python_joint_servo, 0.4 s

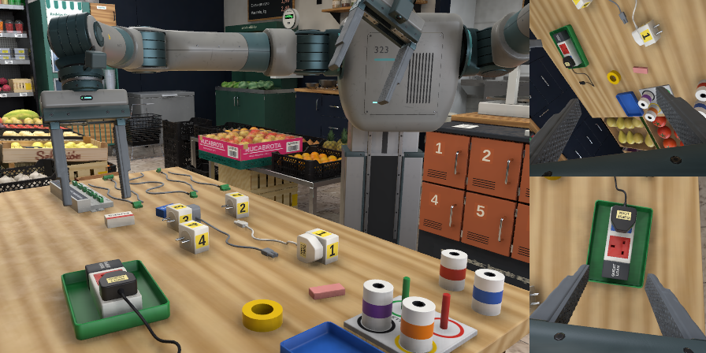R joints 92 68 -89 73 -82 76 -28, 673 -587 156, 27 17 -95, 53 -85 0, 78. L joints 109 9 -83 117 -104 78 -43, 515 -157 330, 46 -38 -80, -27 80 -54, 105. Torso joints 710. Camera 1394 -271 364, -97 -6 -23, -6 100 0
right.servo_j([1.598, 1.187, -1.555, 1.276, -1.429, 1.321, -0.481])
right.gripper.move(0.078)
left.servo_j([1.903, 0.153, -1.453, 2.040, -1.816, 1.357, -0.751])
left.gripper.move(0.105)
torso.move(0.710)

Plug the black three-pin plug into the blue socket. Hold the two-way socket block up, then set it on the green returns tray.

right.servo_j([1.613, 1.187, -1.547, 1.275, -1.429, 1.347, -0.479])
